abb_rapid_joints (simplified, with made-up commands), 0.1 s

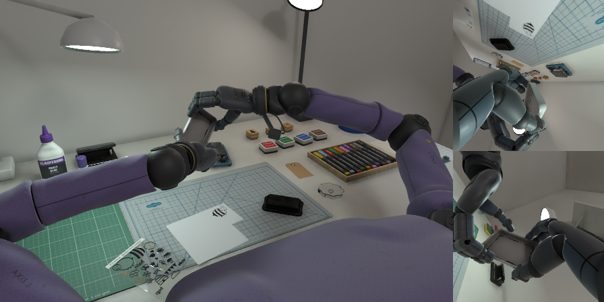R joints 131 41 -80 109 77 -26 5, 652 -24 229, 61 47 -64, 8 76 64, 59, tips 17 3 107, 26 78 106, 7 78 106. L joints 131 38 -84 128 42 -49 -57, 623 17 191, 94 -29 17, 13 77 62, 67, tips 16 -1 106, 26 -83 107, 7 -83 107. Torso joints 36. Camera -44 285 535, 79 -41 -45, -46 -89 2
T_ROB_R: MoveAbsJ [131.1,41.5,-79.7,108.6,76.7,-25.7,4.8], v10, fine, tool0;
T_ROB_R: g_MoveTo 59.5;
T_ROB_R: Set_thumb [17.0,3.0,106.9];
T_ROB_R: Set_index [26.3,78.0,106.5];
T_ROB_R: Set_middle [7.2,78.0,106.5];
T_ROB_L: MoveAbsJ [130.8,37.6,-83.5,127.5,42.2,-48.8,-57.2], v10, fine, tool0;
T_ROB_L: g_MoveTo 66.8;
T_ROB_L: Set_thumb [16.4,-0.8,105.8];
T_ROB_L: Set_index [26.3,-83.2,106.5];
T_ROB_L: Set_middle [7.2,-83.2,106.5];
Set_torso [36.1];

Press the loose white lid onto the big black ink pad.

T_ROB_R: MoveAbsJ [132.2,40.9,-80.7,105.4,88.8,-25.3,-3.5], v150, fine, tool0;
T_ROB_R: g_MoveTo 45.0;
T_ROB_R: Set_thumb [18.0,31.8,104.4];
T_ROB_R: Set_index [26.3,54.6,102.4];
T_ROB_R: Set_middle [7.2,65.6,105.4];
T_ROB_L: MoveAbsJ [129.2,39.9,-83.9,127.9,39.3,-42.6,-61.0], v100, fine, tool0;
T_ROB_L: g_MoveTo 82.6;
T_ROB_L: Set_thumb [17.0,11.7,103.8];
T_ROB_L: Set_index [26.3,-95.5,106.1];
T_ROB_L: Set_middle [7.2,-92.1,106.5];
